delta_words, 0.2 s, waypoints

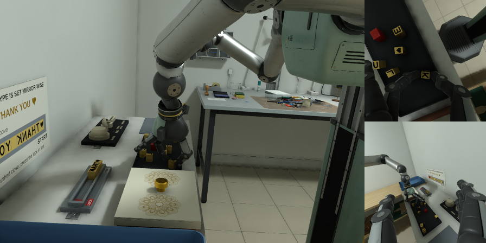R -11 28 1111, -44 7 -89, -88 12 45, 126, tips 0 -75 145, 23 74 147, 0 74 147, -23 74 147. L -5 321 746, 8 94 32, 87 9 -48, 20, tips 0 20 144, 23 -102 129, 0 -18 147, -23 -102 130. Base. Camera 1152, 2 27 96, 100 -7 0

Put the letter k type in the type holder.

R right 0 tipaway 0 L down 1 close 20t500495500i500501500m500506500r500500500 B500500500
